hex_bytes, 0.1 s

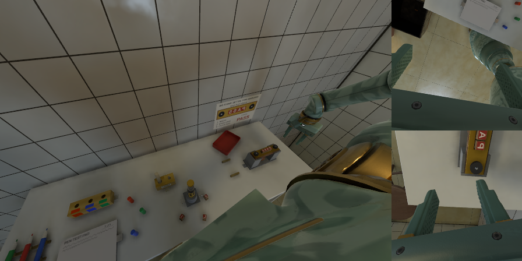R 476 487 426, 0 100 1, -62 -1 78, 50. L -550 39 -57, 0 100 0, 85 0 52, 110. Base. Head -31 45. Camera 1489, 0 71 70, 100 0 0

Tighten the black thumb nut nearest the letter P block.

done
